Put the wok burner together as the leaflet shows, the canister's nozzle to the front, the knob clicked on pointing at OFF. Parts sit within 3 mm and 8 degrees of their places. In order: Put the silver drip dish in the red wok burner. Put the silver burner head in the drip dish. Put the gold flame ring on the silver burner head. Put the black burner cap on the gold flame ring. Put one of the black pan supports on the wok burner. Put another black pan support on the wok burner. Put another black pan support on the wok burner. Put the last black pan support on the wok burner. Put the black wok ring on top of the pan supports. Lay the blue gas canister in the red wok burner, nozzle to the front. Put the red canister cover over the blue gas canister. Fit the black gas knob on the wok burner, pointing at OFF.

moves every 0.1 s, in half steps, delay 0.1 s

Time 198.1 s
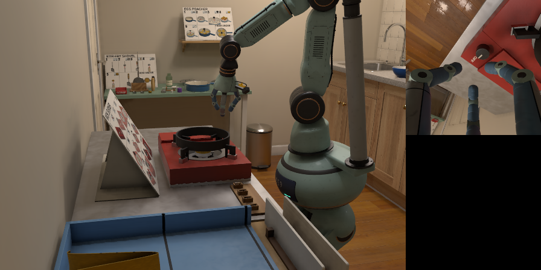C517 R521591627494596528406504465041t500471646i525514647m475514647e599488595

hold
R489496504502500506500t500488500i510506500m490506500
R475490508504500511500t500486500i512507500m488507500
R458484514504498518500
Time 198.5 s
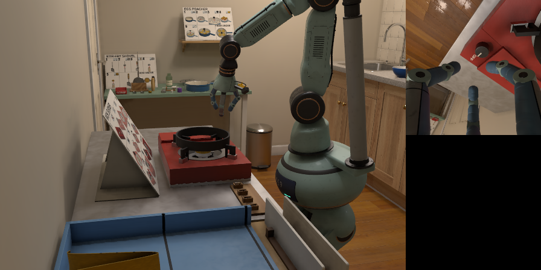C517 R520591627491595529406502465052t500465647i530517647m471517647e599488595

R441480519506496523500t500495500
R428476524506496530500
R420474526507494534500
R418472527507494535500
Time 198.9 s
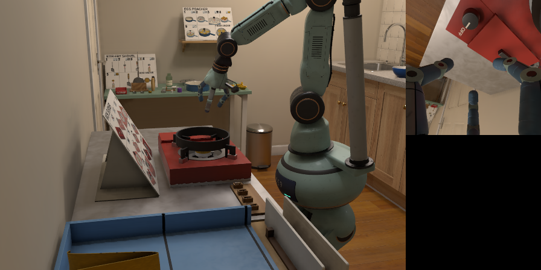C517 R505586632473591531408485462069t500457647i537521647m463521647e597488594

R420472526507496535500
R426474524509496533500
R433478522507496529500
R451484516506496523500
